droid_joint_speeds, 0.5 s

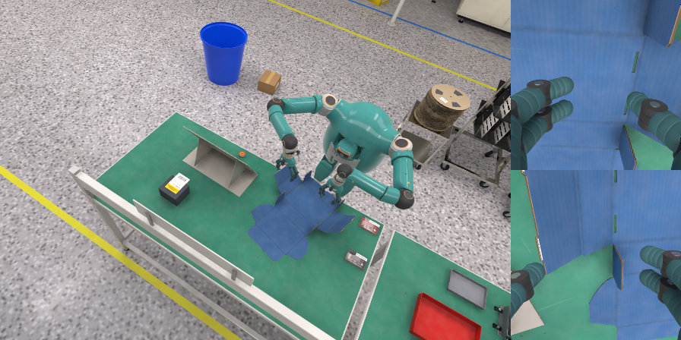R joints 96 61 -63 95 100 -92 -27, 506 -160 164, 0 12 -99, 11 99 12, 84, tips 0 -54 146, 12 46 146, -12 47 147. L joints 94 51 -66 112 87 -93 -15, 440 86 111, 10 -1 -100, 11 99 0, 47, tips 0 36 145, 12 -27 147, -12 -28 147. Torso joints 457. Base. Camera 1404 208 1464, -50 -31 -81, -64 76 10

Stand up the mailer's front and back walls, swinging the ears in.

[0.11, -0.22, -0.14, -0.31, -0.05, -0.03, -0.08, 0.62, 0.000, 0.026, 0.000, 0.000, -0.035, 0.000, 0.000, -0.036, 0.000, -0.01, 0.25, 0.10, 0.37, -0.01, 0.00, 0.12, 0.77, 0.000, -0.013, 0.000, 0.000, 0.004, -0.001, 0.000, 0.004, -0.001, -0.002, 0.000, 0.000, 0.000]
